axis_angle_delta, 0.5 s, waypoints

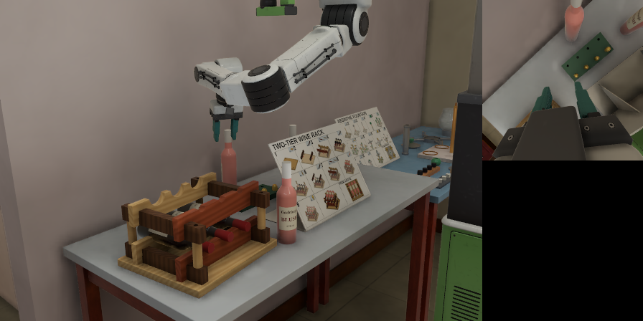R 673 137 264, 27 -17 -95, -51 -86 0, 47. Base. Camera -404 1245 619, 65 -71 -27, -74 -67 -3

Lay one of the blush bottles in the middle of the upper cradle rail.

position: 13.4 -15.1 -0.7; rotation: -0.01 -0.04 1.00 30.8
base: 0.0 0.0 0.0
